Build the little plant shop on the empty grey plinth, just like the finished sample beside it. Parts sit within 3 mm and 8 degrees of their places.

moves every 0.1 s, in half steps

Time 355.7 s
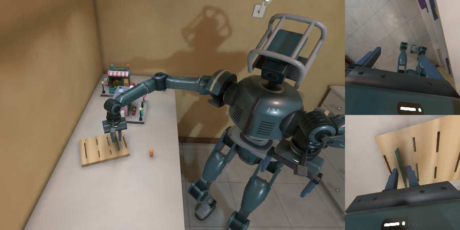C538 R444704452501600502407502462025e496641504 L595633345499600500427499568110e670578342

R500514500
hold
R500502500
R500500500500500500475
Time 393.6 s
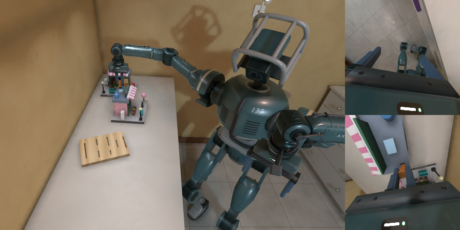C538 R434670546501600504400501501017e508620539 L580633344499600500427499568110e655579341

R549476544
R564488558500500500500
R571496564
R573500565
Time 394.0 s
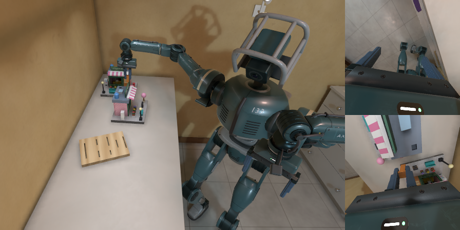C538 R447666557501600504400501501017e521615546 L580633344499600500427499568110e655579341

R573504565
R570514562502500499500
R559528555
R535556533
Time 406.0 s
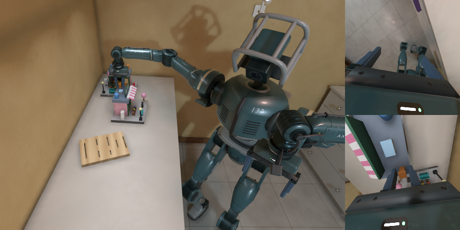C538 R434676546501600502400501501031e508621539 L580633344499600500427499568110e655579341

hold
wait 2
R500476500
R502450500
R506434501
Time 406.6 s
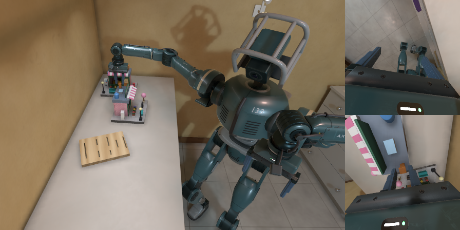C538 R434669546501600502400501501031e508621539 L580633344499600500427499568110e655579341

R512432501500500500539
R534436502
R561444502
R582452503
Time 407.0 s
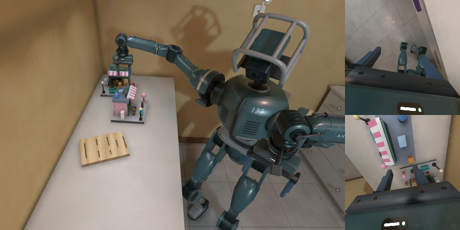C538 R443656546501600502400501501058e514617543 L580633344499600500427500568110e655579341

R592464503
R596476504e595470533
R594484504
R582496501
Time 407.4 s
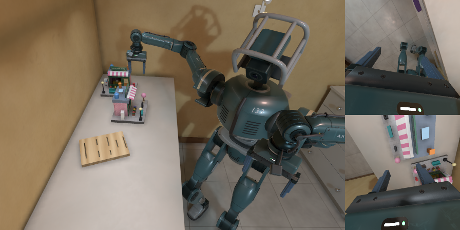C538 R463650547501600503400501501070e534612550 L580633344499600500427499568110e655579341

R566510501
R543524500
R523528499
R508518500
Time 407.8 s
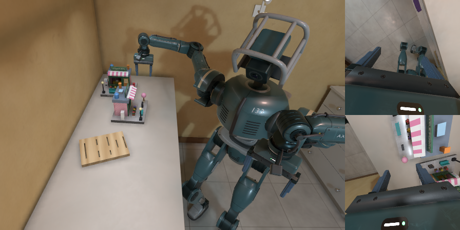C538 R471655547501600502400501501070e544613552 L580633344499600500427499568110e655579341

hold
hold
hold
hold
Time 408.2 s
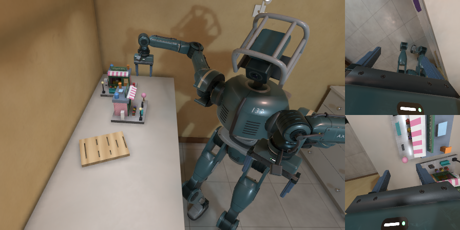C538 R471655547501600502400501501070e544613552 L580633344499600500427499568110e655579341

hold
hold
hold
hold
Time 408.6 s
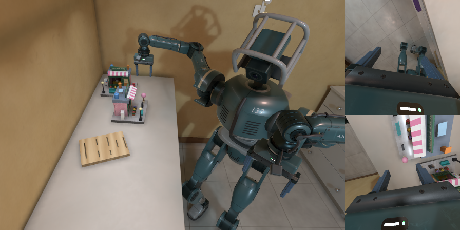C538 R471655547501600502400501501070e544613552 L580633344499600500427499568110e655579341

done
